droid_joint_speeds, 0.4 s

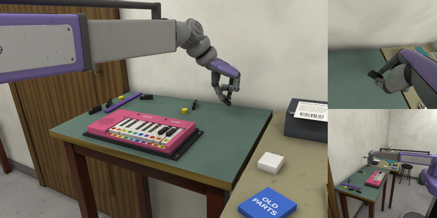R joints 16 85 229 -29 -61 54, 799 -279 935, -1 0 -100, 49 -87 -1, 0, tips 18 41 123, 21 61 122, 6 36 87, -9 32 78, -18 32 70. Torso joints 694. Base. Camera 31 -453 1214, 83 42 -37, 43 -90 -7

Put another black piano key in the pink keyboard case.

[0.08, -0.02, -0.174, 0.93, 0.46, -1.70, 1.00, 0.000, 0.000, 0.000, 0.000, 0.000, 0.000, 0.000, 0.000, 0.000, 0.000, 0.000, 0.000, 0.000, 0.000, 0.000, 0.000, 0.000, 0.000, 0.000]
